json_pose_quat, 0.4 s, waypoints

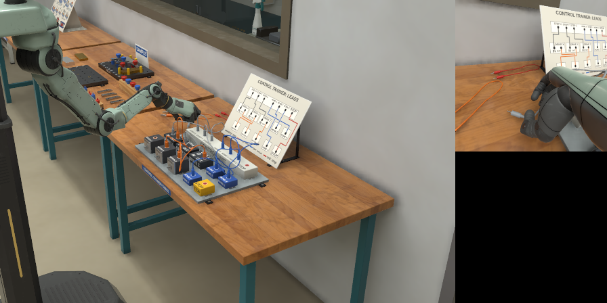R 785 313 50, 36 37 -86, 80 -59 8, 13, tips 22 33 129, 23 79 131, 8 52 89, -13 48 79. Base. Camera -350 -1844 1078, 48 76 -44, 85 -53 1
{"arm": {"position": [0.785, 0.313, 0.050], "rotation": [0.083, -0.855, -0.445, -0.254], "gripper": 0.013, "thumb": [0.022, 0.033, 0.129], "index": [0.023, 0.079, 0.131], "middle": [0.008, 0.052, 0.089], "ring": [-0.013, 0.048, 0.079]}, "base": [0.000, 0.000, 0.000]}

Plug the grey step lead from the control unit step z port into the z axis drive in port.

{"arm": {"position": [0.785, 0.313, 0.041], "rotation": [0.083, -0.855, -0.445, -0.255], "middle": [0.008, 0.053, 0.089], "ring": [-0.014, 0.049, 0.079]}}
